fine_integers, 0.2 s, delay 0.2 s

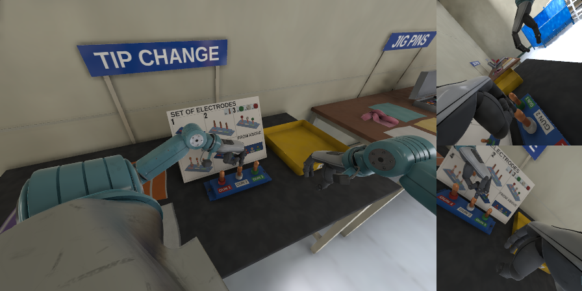R 545 136 158, 0 0 -100, 50 87 0, 35, tips 15 22 124, 21 71 125, 4 72 125. L 447 356 108, 27 -16 -95, -91 28 -31, 0, tips 21 -44 80, 17 -48 124, 6 -43 74. Base. Head 53 39. Camera 123 67 544, 47 62 -63, 80 -61 0
54495,13613,15762,8100,30313,27,3473,1501,2179,12409,2142,7146,12522,413,7158,12499,44727,35576,10818,-17612,24080,-4492,0,2076,-4377,8031,1720,-4769,12449,606,-4331,7434,0,0,0,9206,6803

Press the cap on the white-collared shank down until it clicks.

54591,13682,15715,8103,30318,10,3495,1516,2160,12411,2139,7153,12520,416,7166,12496,44688,35593,10730,-17702,24212,-4339,0,2076,-4389,7997,1713,-4711,12458,608,-4331,7423,1,5,-4,9190,6803
